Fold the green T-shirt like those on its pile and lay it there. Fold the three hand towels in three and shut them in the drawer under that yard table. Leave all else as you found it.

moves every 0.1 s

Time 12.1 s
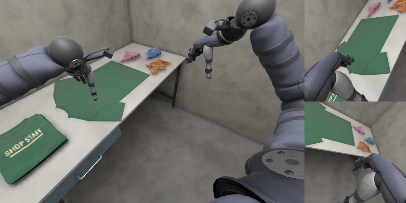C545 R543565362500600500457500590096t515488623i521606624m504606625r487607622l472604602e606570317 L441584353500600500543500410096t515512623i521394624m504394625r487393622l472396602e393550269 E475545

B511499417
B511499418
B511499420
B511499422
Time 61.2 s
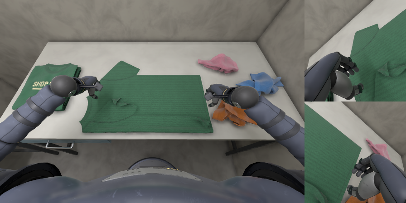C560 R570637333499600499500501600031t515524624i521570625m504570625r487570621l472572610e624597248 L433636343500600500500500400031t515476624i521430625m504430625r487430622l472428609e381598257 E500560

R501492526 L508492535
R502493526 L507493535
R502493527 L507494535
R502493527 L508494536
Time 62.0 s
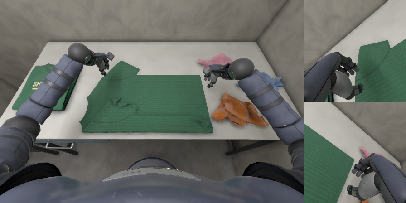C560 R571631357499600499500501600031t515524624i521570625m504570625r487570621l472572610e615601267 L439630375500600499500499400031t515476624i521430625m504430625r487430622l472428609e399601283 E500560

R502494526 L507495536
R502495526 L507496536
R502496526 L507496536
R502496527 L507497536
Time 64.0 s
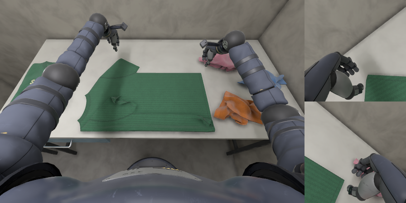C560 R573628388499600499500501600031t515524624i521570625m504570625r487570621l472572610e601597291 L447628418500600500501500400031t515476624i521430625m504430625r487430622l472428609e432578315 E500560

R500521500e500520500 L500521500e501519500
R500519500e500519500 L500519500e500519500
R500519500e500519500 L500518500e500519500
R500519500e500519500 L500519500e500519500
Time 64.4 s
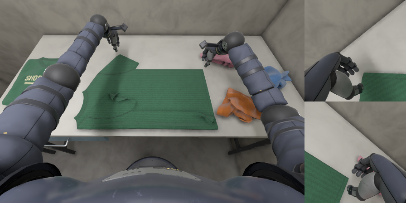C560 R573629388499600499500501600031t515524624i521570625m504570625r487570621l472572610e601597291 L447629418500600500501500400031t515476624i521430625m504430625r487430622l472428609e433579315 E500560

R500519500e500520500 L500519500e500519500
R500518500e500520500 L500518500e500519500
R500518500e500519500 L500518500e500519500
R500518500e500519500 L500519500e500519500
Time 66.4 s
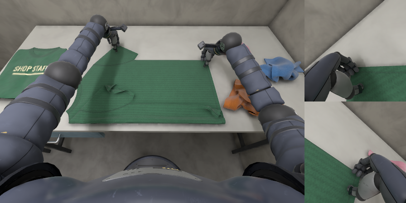C560 R572630390500600500500500600031t514524624i521570625m504569625r487570621l472572610e600597292 L447630419500600500500500400031t515476624i521430625m504430625r487430622l472428609e434577316 E500560

hold
R501505500 L501503501
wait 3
Rt501500500
hold
Ri501500500
L500503500
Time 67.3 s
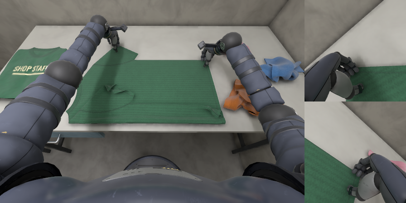C560 R572630390500600500500500600031t515524624i521570625m504570625r487570621l472572610e600597292 L447630419500600500500500400030t515476624i521430625m504430625r487430622l472428609e435576316 E500560

Rm500501501
Rt501501501
Rt501504500i500495500m500496500r500495500l500495500 Lt500496500i500505500m500505500r500506500l500505500
R501505498t500505500m500495500 L500504499
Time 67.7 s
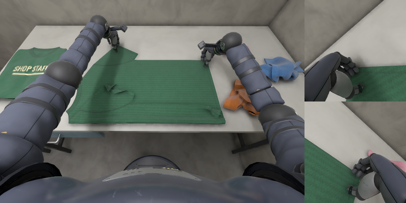C560 R573630390500600500500500600028t515524625i522568625m504568625r487568622l472569610e600597292 L447630419500600500500500400027t515475624i521432625m504433625r487432622l472430609e435577316 E500560

R501505497t500506500i499495500m500495500r500495500l500494500 L500504498t500496500i500505500m500505500r500506500l500505500
R500505497i499495500m500495500r500495500l500494500 L500504497t500496500i500505500m500505500r500506500l500505500
R500505497t500505500i500495500m500495500r500495500l500494500 L500504497t500496500i500505500m500505500r500506500l500505500
R501505497t500505500i500495500m500495500r500495500l501494500 L499505497t500496500i500505500m500505500r500506500l500505500
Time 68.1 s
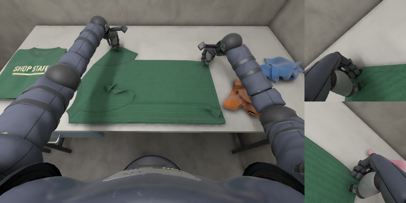C560 R572630388500600500500500600016t515530624i521561625m504561625r487561622l472562610e601598291 L447630418500600500500500400016t515470624i521439625m504439625r487440622l472437609e433579315 E500560

R501505497t501505500i500495500m500495500r500495500l501494500 L499505497t500496500i500505500m500505500r500506499l500505500
R501505497t500505500i500495500m500495500r500495500l500494500 L499505496t500496500i500505500m500505500r500506499l500505500
R501505497t500505500i500495500m500495500r500495500l500494500 L499505496t500496500i500505500m500505500r500506500l500505500
R500505497t500505500i500494500m500495500r500495500l500494499 L500505497t500496500i500505500m500505500r500505500l500505500
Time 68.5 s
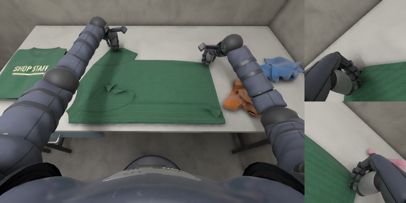C560 R572630387500600500500500600005t515536624i521556626m504555625r487555622l472555610e601598290 L447630416500600500500500400005t515465624i521445625m504445625r487447622l472443609e431581314 E500560

R501505497t500505500i500494500m500495500r500495500l500494499 L500505497t500496500i500505500m500505500r500505500l500506500
Rt500505500i500494499m500495500r500495500l500495500 Lt500496500i500505500m500505500r500505500l500506500
Rt500506499i500493498m500494499r500495500 Lt500495500i500505499m500505500l501506500
R500505500t500503499i500496499m500493499r500495500 Lt500495500i500506499m500505500
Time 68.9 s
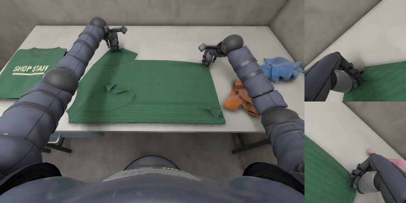C560 R573630387500600501500499600001t515537625i522553626m504552626r487549622l472549610e602598289 L447630416500600500500500400000t515463625i521448626m504450626r487453622l472450610e430582314 E500560

R500504500t501511497i499492498m500496498 Lt500493500
Rt502523491i498486494m501494496 Lt501489497i499507498m500503499
Rt504534484i497481491m501492494 Lt502476491i498514495m501507497
Rt504535483i498480491m501490494 Lt504466483i498520491m501510494
R501504500 Lt505465482i498521490
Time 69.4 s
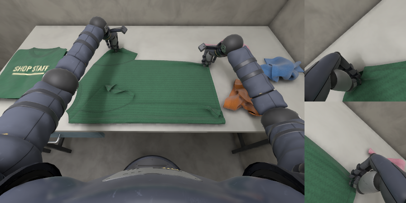C560 R572630386500600500500500600000t515538625i523553626m503552626r487547622l472549610e602598289 L447630416500600500500500400000t514463626i520449626m503452626r487453622l473451609e430582314 E500560

hold
Lt505465483
hold
hold
hold
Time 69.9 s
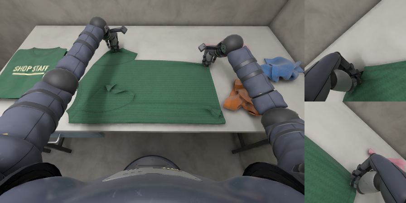C560 R572630386500600501500499600000t514538625i520553626m503552626r487547622l472549610e602598289 L447630416500600500500500400000t515462625i522449626m502453625r487453622l473451609e430582314 E500560

R501502500 L499500498
R501499500 L499495496
R502496500499501500500 L500487494
R502492499 L500479492
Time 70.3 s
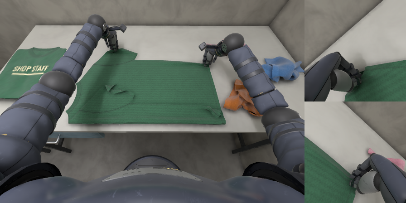C560 R573629386500600499500501600000t514538625i520553626m503552626r487547622l472549610e602598289 L447626413500600499500499400000t515461625i522449626m502453625r487453622l473451609e427583312 E500560

R501489497 L500475488
R501489497 L500475485500500500500
R501490496502500500500 L499476484501500500500
R500491495504500500500 L500476482503500500500
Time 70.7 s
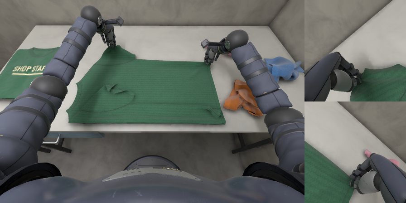C560 R573624384500600502500498600000t514538625i520553626m503552626r487547622l472549610e604597288 L447615407500600501500501400000t515461625i522449626m502453625r487453622l473451609e421585309 E500560

R500492494505500500500 L500477480503500500500
R501492493505500500500 L500479479502500500500
R501493492505500500500 L500481478502500500500
R500494491505500500500 L500482477503500500500
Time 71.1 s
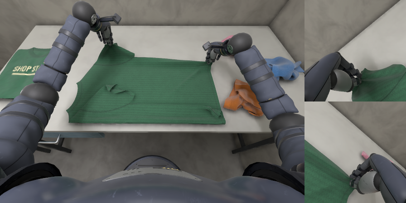C560 R573621381500600510501490600000t514538625i520553626m503552626r487547622l472549610e607598284 L447606397500600506500506400000t515461625i522449626m502453625r487453622l473451609e413588304 E500560

R500494490505500500500 L500483475503500500500
R500494490505500500500 L500484474503500500500
R501495490506500500500 L500487473503500500500
R501495489507500500500 L500488473503500500500
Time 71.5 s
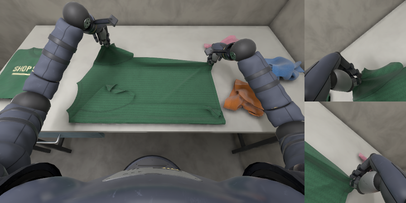C560 R573618377500598518501482598000t514538625i520553626m503552626r487547622l472549610e610599278 L447599386499599512500512401000t515461625i522449626m502453625r487453622l473451609e406591298 E500560

R500496488507500500500 L500489472502500500500e484503487
R500496488507500500500 L499490472502500500500e483502487
R500498488506500500500 L500493471503500500500
R501499488507500500500 L500497471503500500500
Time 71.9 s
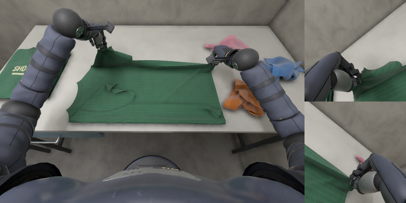C560 R573616372500596529501471596000t514538625i520553626m503552626r487547622l472549610e614601271 L447595373499599517501517401000t515461625i522449626m502453625r487453622l473451609e400593292 E500560

R501501488507500500500 L500501471503501499500
R500503488507500500500 L500506471503500500500
R500504489507500500500 L500510472503500500500
R499506490507500500500 L500513473503500500500
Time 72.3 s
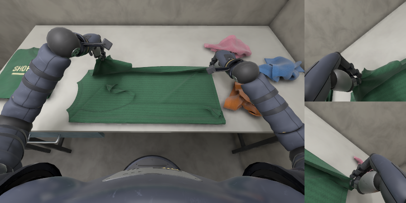C560 R574618368500592539501461592000t514539625i520554627m503552626r487547622l472549610e616603262 L447598361500598522500522402000t515461625i522449626m502453625r487453622l473451609e394597283 E500560

R500507490507500500500 L500515473503500500500
R500506490507500500500 L500516474503500500500
R500507490507500500500 L500516475503500500500
R499507491506500500500 L500516475503500500500
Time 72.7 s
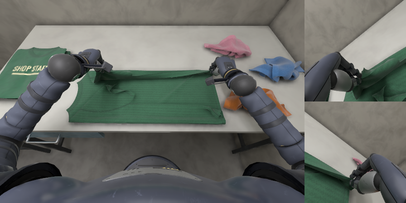C560 R573620364500587549500451587000t514539625i520554627m503552626r487547622l472549610e616606253 L447605349500596527501527404000t515461625i522449626m502453625r487453622l473451609e389600271 E500560

R500507491506500500500t505533484 L500518476503500500500
R500507492506500500500 L499519477503500500500
R500508492505500500500 L499520477503500500500
R500508492505500500500 L500521478503500500500
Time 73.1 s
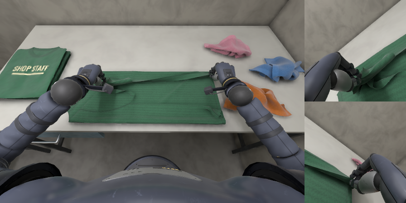C560 R573623360500583556500444583000t514539625i520554627m503553626r487547622l472549610e614609245 L447614339500595532501532405000t515461625i522449626m502453625r487453622l473451609e385602258 E500560

R500508492505500500500e495506484 L500522479502500500500
R500508493505500500500 L500522480502500500500e492498473
R500508494504500500500 L500521482503500500500e494497475
R500507495504500500500 L500519485
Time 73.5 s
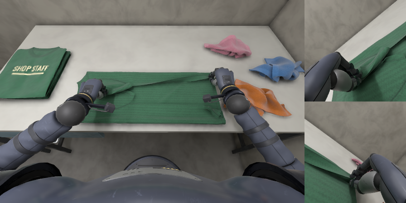C560 R573626358500579562500438579000t514539625i520554627m503553626r487547622l472549610e611612238 L447623331500593536501536407000t515461625i522449626m502453625r487453622l473451609e382602245 E500560

R501505496503500500500 L500516489501500500500
R501504497502500500500 L500511493501500500500
R500502499 L500506496501500500500
hold
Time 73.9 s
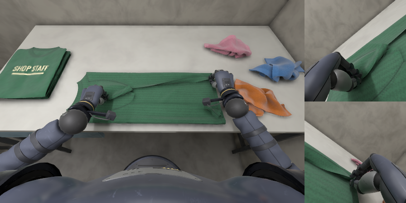C560 R573628357500577564500436577000t514539625i520554627m503553626r487547622l472549610e608614235 L447627328500593537501537407000t515461625i522449626m502453625r487453622l473451609e382602240 E500560

hold
hold
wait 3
R500500500498500500500t505529486i499481492m501491495r500502500l500502500 L500500500499501500500t504470486i497518492m502506497r500498500l499498500
R500500501495500500500t503512495i500494497m501501498r500507500l498509501 L500499500497501500500t502487494i498503498m501496499r499490501l498490501
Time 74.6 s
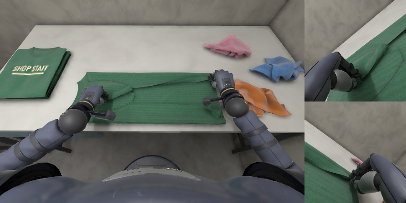C560 R574628357500579562500438579000t514540624i524553626m503553626r487548622l472550609e609613235 L447627328500593536500536407000t514461625i522448626m503453625r487452622l472450609e381602240 E500560

R499499501491500500500t501492499i499510500m501514500r499517500l499521501 L500499500495502501500t501507499i499488500m501482501r499485501l498481501
R499499500488500500500t501484500i497516500m501511499r499519500l500522500 L501499499494503501500t500516500i500484500m501480501r500483500l501481500
R500499500486500500500t501481501i498516500m501514500r500515500l502514499 L501499498492503500500t500520501i500483499m502483500r501489499l501489499
R500499499485500499500t500489501i500510499m500507500r501509500 L501498497491503500500t500512501i500490500m501491500r501492499l501494499
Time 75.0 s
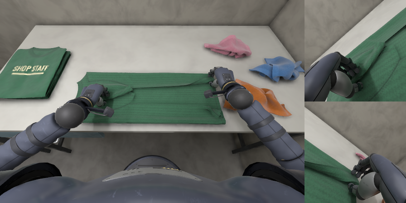C560 R573627356500589546500454589026t515527624i521568626m504568625r487567622l472572610e616607243 L447626327501597526496526403028t515475624i521431626m504432625r487434622l472431610e380600244 E500560

R499499498485500499500t500494501i500503499m500504500r501504500 L502498497492503501500t500503500i500497499m500497500r500495500
R499499498485500500500t500496501 L502499497492503501500r500497500
R499499498485500501500 L503499496491504500500i500501500
R500500497485500500500t500498500 L503499495490506501500
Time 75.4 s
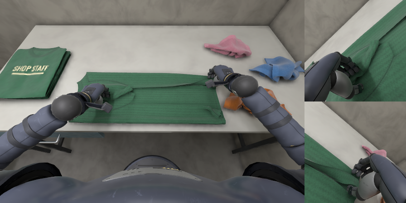C560 R573628354500597525500475597032t515523625i521569625m504569625r488570622l472572610e619602253 L448626325501599513490513401030t515476624i521430625m504430625r487431622l472429609e379598249 E500560

R499501496485499500500t500499500 L504500495490507502500
R499500495485500500500t500501500 L505501494489508502500
R500501494485500500500 L505501493489509502500
R500501493485500500500 L506500492490508502500
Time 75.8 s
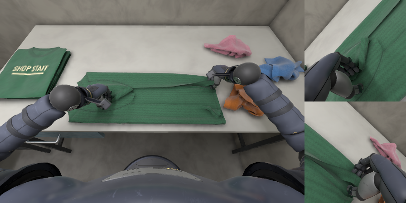C560 R573628351500600502500498600031t515524625i521569625m504569625r488570622l472572610e619599261 L450626321498600497477496403030t515476624i521431626m504430625r487430622l472429609e379597255 E500560

R499500489489500500500t500501500 L507500490491507501500
R499499486494500500500 L507500489493506501500
R501500483497500500500 L507500488495505502500
R501500482498500500500 L507500488495505502500
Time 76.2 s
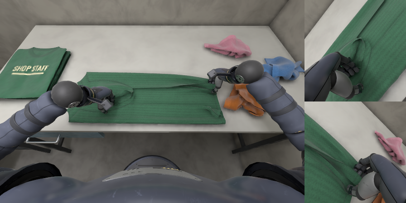C560 R573628344500600493500507600030t515524625i521569625m504569625r488570622l472572610e620598262 L454627316495599487469486406030t515476624i521431626m504430625r487430622l472429609e381597259 E500560

R500500483498500500500e508492491 L507500489495505501500
R500500485497500500500 L507499490495505502500
R500495487 L507495493495505502500
R500489490 L507491498495504502500
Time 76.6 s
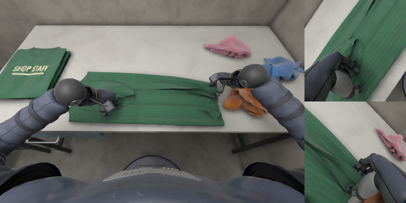C560 R573627337501599490500510599030t515524625i521569625m504569625r488570622l472572610e624595258 L456625312491598480462478410030t515476624i521431626m504430625r487430622l472429609e383598263 E500560

R500485494 L505488499496503501500
R500484497 L503486500497502501500
R500485498 L502487500498502501500
R500486499 L501489500
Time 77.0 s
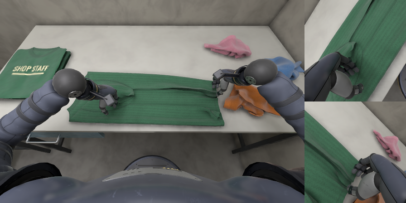C560 R573620336501599490500510599030t515524625i521569625m504569625r488570622l472572610e625592259 L458620312489596476460474412030t515476624i521431626m504430625r487430622l472429609e386598269 E500560

R500488499 L501491500499501500500
R500492500 L501493500
R500496500
L500499500
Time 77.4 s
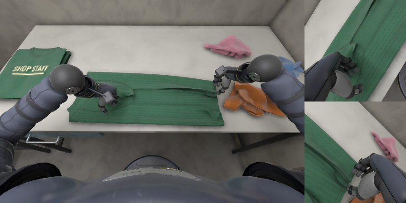C560 R573617336501599490500510599030t515524625i521569625m504569625r488570622l472572610e625591260 L458617312489596475459473413030t515476624i521431626m504430625r487430622l472429609e387597272 E500560

R500500500
hold
Rt500496500i500504500m500504500r500504500l500504500 L501500500t500504500i500496500m500496500r500496500l500495500
R501499502500497500500 L505499500500502500500
R503497504500494501500 L510497500501505499500
R504496506501491501500 L516496499502507499500
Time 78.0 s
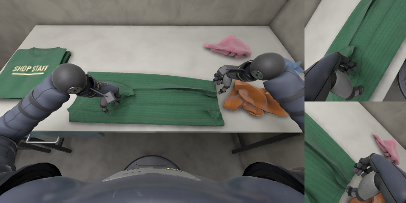C560 R574616337501599490494510599038t515521625i521573625m504573625r487574622l472576610e626590260 L461616312488597477455474415037t515479624i521427626m504427625r487427622l472424609e388598273 E500560

R505495507501488501500 L521495498502509498500
R506494508502485501500 L525494498503511497500
R506494509502484501500 L528495498503512497500
R505495508501484500500 L530495497504512497500
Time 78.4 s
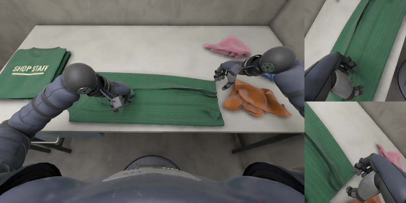C560 R576614341502600492471508595038t515520625i521573625m504573625r487574622l472576610e628587259 L473614311489598483440480423038t515480624i521427626m504427625r487427622l472424609e395601279 E500560

R504495508502484500500 L531495497504512497500
R503496508502483501500 L531495497503512497500
R503497507501483501500 L531497497503512497500
R503498507501484501500 L532498497503512497500
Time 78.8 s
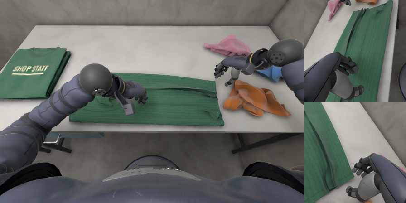C560 R577612344503600495448506585038t515520625i521573625m504573625r487574622l472576610e629585261 L487612310490599491426486434038t515480624i521427626m504427625r487427622l472424609e405603286 E500560

R501499506502484501500 L533498497503512497500
R500500506502484501500 L534499497503512497500
R500500506501484501500 L536500497502512497500
R499501505500485501500 L537500496501511498500
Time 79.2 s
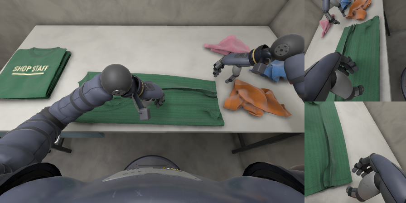C560 R578612347502600498428503570038t515520625i521573625m504573625r487574622l472576610e627585264 L502612309493600496415492449038t515480624i521427626m504427625r487427622l472424609e416605292 E500560

R499501505500486500500 L538501496501510498500
R498502505500486500500 L538501495501509498500
R497502505500486501500 L537501495500509498500
R497502504501487501500 L537502495500510498500
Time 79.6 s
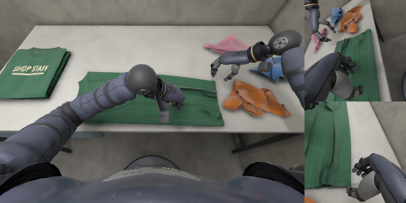C560 R576613349501600498415502553038t515520625i521573625m504573625r487574622l472576610e625587269 L519613307494600497408494462038t515480624i521427626m504427625r487427622l472424609e430605297 E500560

R497503504501487500500 L537502495501510498500
R497504504500487500500 L538502495501509498500
R497504503500487501500 L538503495501509498500
R496504503500487501500 L537503495501510498500
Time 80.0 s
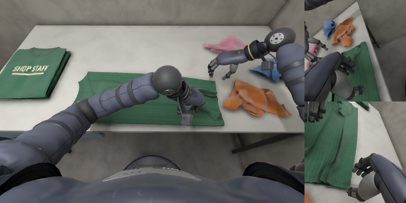C560 R575615351501600499406501535038t515520625i521573625m504573625r488574622l472576610e622588274 L536614305496600499403496476038t515480624i521427626m504427625r487427622l472424609e443604300 E500560

R496504503500486500500 L537503495500510498500
R496505502500486501500 L537504496500510497500e523488509
R496506501501486501500 L537505496501510497500e519479515
R495510500501488500500 L536509497501508498500e519476515
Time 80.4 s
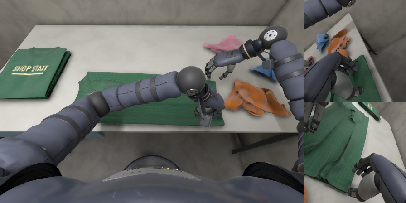C560 R573617352500600500401500514038t515520625i521573625m504573625r487574622l472576610e618589279 L553616303499600500400499491038t515480624i521427626m504427625r487427622l472424609e454598304 E500560

R496512500500490500500 L535513498500506499500e520476513
R496514500500492500500 L530516499500505500500e518478511
R496515500500494500500 L525517499500504499500e515480508
R497513500500495500500 L518515499500503499500e511483506
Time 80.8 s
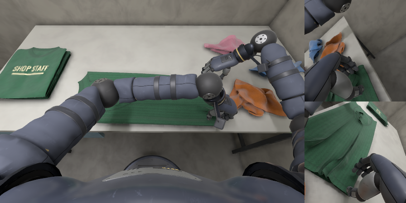C560 R571624352500600500400500502038t515520625i521573625m504573625r487574622l472576610e615591281 L566623302499600501400499499038t515480624i521427626m504427625r487426622l472424609e463589309 E500560

R497509499500496500500 L512510500e508486505
R498504499 L506505500e504492503
R500501500
L500500500
hold
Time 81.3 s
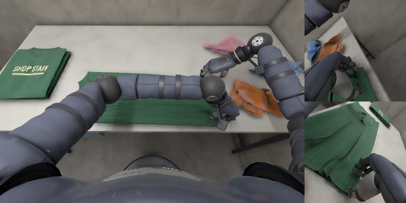C560 R571626352500600500400500500038t515520625i521573625m504573625r487574622l472576610e614592281 L568625303499600501400499499038t515480624i521427626m504427625r487427622l472424609e465585310 E500560

R499501500 L499501500
R498505501 L497505501499501500500
R496509501 L496508502499501499500
R496510501 L497509502
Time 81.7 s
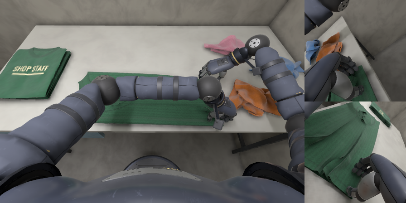C560 R570628352500600500400500500038t515520625i521573625m504573625r487574622l472576610e614592281 L567628303500600500400500500038t515480624i521427626m504427625r487427622l472424609e464586310 E500560

R498510501 L498509500
R500507500
hold
R501503500 L500502501
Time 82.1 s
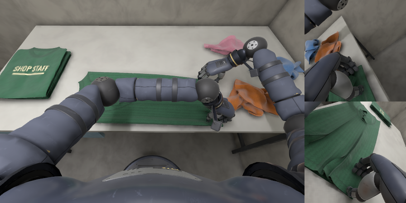C560 R570630352500600500400500500038t515520624i521573625m504573625r487574622l472576610e613593282 L567629303501600500400501500038t515480624i521427626m504427625r487427622l472424609e463587310 E500560

L500503501
hold
R500504500
L500503501
hold
Rt499501500i500500501m500501501
hold
Lt501500500
Ri500501500 Li500499500
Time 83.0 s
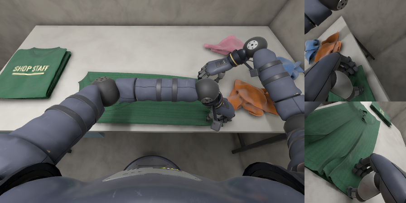C560 R570630352500600500400500500038t515520624i521573626m504573625r487574622l472576610e613593282 L567629303501600500400501500038t515480624i521427625m505427625r487427622l472424609e463587310 E500560

Lm501500500
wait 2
Rt500505500i500495500m500496501r500496500l500497500 Lt500496500i500504500m500504500r500504500l500504500
Ri500494500m500495500r500495500 Lt500495500i500505500r500505500l500505500
R500503500t500505500i500494500m500494500r500495500l500496500 L499503501m499504500r500505500
R499504500t500505500i500493500m500494500r500495500l500496500 L498503501t500496500i500505500m499504500r500505500l500505500
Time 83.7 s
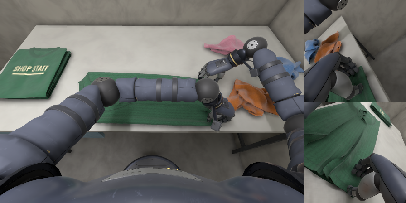C560 R570629352500600500400500500030t515523625i521568626m504568625r488569622l472573610e613593282 L567629303501600500400501500030t515476624i521431625m504431625r487431622l472428609e463587310 E500560

Rt500505500i500493500m500495500r500495500l500496500 L497503501t500496500i500505500m500504500r500505500l500505500
R499504500t500505500i500493500m500494500r500495500l500495500 Lt500496500i500505500m500504500r500505500l500505500
R499504500t500506500i500492500m500494500r500495500l500495500 L498503501t500496500i500505500m500504500r500505500l501506500
R499504500t500506500i500492499m500495500r500495500l500494500 Lt500495500i500505500m500504501r500505500l501506500
